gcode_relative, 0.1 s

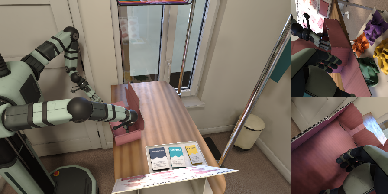R 538 -7 888, 0 -7 -100, -16 98 -7, 57, tips 12 5 104, 18 74 105, 3 74 105, -10 75 102. L 368 251 936, 50 9 -86, -37 92 -12, 70, tips 13 2 105, 17 -81 106, 4 -80 105, -11 -81 102. Base. Camera 512 -703 1661, 16 78 -60, 98 -19 1

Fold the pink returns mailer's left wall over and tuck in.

T1 G91 G1 X-0.5 Y0.4 Z-4.5 A0.0 B0.0 C0.0 S56.5
T2 G91 G1 X-2.5 Y0.8 Z-21.1 A0.1 B-2.2 C0.3 S70.2
